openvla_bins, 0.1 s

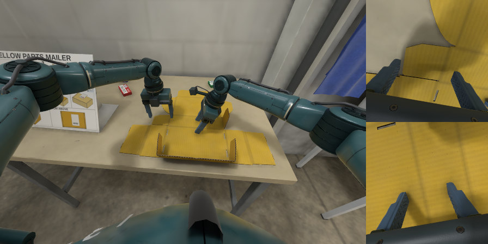R 65 11 625, -36 65 67, 9 -69 72, 64. L -97 -32 642, 7 72 69, 99 2 -12, 85. Base. Head 6 44. Camera 458, 0 -72 -69

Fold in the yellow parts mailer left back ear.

128 128 128 128 128 128 149 128 128 128 128 128 128 197 128 128 128 128 128
